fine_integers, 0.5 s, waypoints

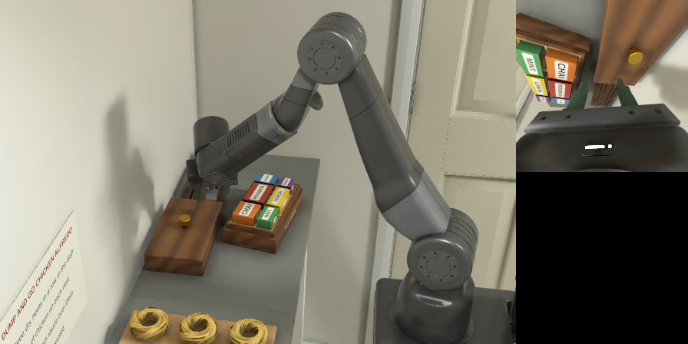R 557 -245 119, 11 -42 -90, 96 27 0, 51. Base. Camera 236 1139 1051, 13 -84 -52, -99 -16 0
55662,-24484,11859,16691,21985,-3847,5093,0,0,0

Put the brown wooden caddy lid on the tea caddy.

60456,-19436,10721,13700,23803,-3101,5093,-7,13,0
